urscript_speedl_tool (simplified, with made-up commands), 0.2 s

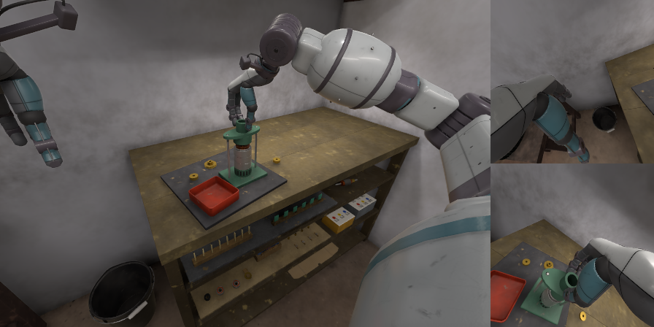R -9 236 624, -1 100 1, -59 -2 81, 30, tips 21 28 153, 34 80 155, 9 77 153. L -361 167 331, 0 100 0, 79 0 -61, 119, tips 22 14 152, 30 -130 154, 6 -130 154. Camera 450, 0 53 85, 100 0 0

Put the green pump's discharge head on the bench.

right: speedl(in_tool([0.000, 0.001, -0.054, 0.00, 0.00, 0.00]), a=5)
right: rq_move(223)
right: set_thumb([0.000, 0.000, 0.000])
right: set_index([0.000, 0.000, 0.000])
right: set_middle([0.000, 0.000, 0.000])
left: speedl(in_tool([0.000, 0.000, 0.000, 0.00, 0.00, 0.00]), a=5)
left: rq_move(0)
left: set_thumb([0.000, 0.000, 0.000])
left: set_index([0.000, 0.000, 0.000])
left: set_middle([0.000, 0.000, 0.000])
